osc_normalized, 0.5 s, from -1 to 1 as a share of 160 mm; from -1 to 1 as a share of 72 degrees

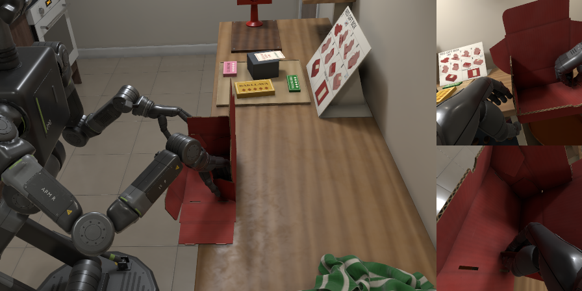R 534 -93 877, 27 -22 -94, 40 91 -10, 0, tips 14 37 124, 17 49 124, 5 48 124, -12 46 120, -26 48 108. L 420 119 929, 44 -39 -81, -90 -17 -41, 49, tips 15 -15 124, 21 -79 125, 4 -79 125, -13 -80 122, -27 -81 109. Base. Camera 581 -1081 1746, -3 81 -58, 100 0 -5

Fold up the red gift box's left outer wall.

[0.027, 0.019, 0.087, 0.008, -0.020, 0.000, 1.00, 0.000, 0.000, 0.000, 0.000, 0.000, 0.000, 0.000, 0.000, 0.000, 0.000, 0.000, 0.000, 0.000, 0.000, 0.000, 0.007, 0.003, -0.004, 0.000, 0.000, 0.000, -0.02, 0.000, 0.000, 0.000, 0.000, 0.000, 0.000, 0.000, 0.000, 0.000, 0.000, 0.000, 0.000, 0.000, 0.000, 0.000, 0.000, 0.000, 0.000]
